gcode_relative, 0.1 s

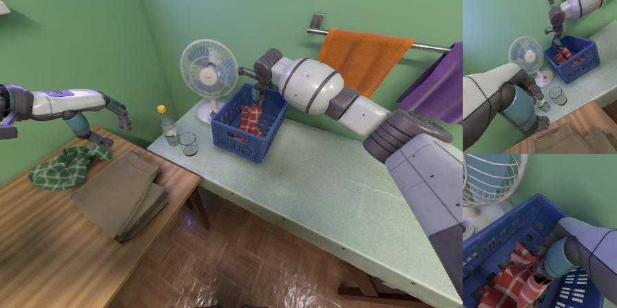R 903 -117 879, -18 11 -98, 94 -26 -21, 0, tips 21 44 154, 30 63 155, 4 64 155. L 548 327 1057, 15 -8 -98, -85 49 -17, 40, tips 22 -28 153, 30 -88 154, 6 -88 155. Base. Head 0 52. Camera 212 0 1384, 62 0 -78, 0 -100 0

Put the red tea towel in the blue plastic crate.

T1 G91 G1 X2.0 Y-0.2 Z0.2 A1.1 B0.5 C2.2 S0.2
T2 G91 G1 X0.0 Y0.0 Z0.0 A0.0 B0.0 C0.0 S40.2
